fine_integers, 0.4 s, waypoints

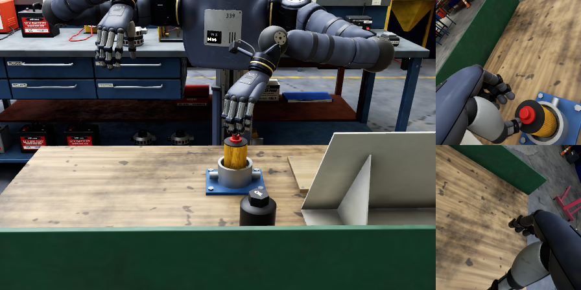R 472 -190 290, 0 0 -100, 100 0 0, 96, tips 15 -12 123, 21 106 124, 4 106 125, -13 107 122, -28 104 102. L 557 125 165, 6 -3 -100, -89 45 -7, 31, tips 14 -23 124, 21 -68 126, 3 -69 126, -13 -63 122, -28 -65 110. Camera 1455 265 551, -88 -18 -43, -21 98 1
47210,-18984,28981,22220,22209,1,9600,1494,-1203,12307,2111,10564,12424,395,10632,12533,-1254,10667,12163,-2814,10435,10223,55744,12513,16500,-16185,26476,-948,3074,1431,-2296,12396,2081,-6791,12553,303,-6949,12638,-1280,-6321,12203,-2759,-6548,10979

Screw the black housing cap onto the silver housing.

47231,-19001,28950,22225,22208,-2,9600,1492,-1200,12307,2112,10562,12425,393,10631,12533,-1256,10666,12164,-2815,10434,10224,63277,15106,17382,-17226,26003,-632,9552,1504,1000,12378,2084,-10308,12487,375,-10363,12490,-1258,-10041,12132,-2721,-9784,10520
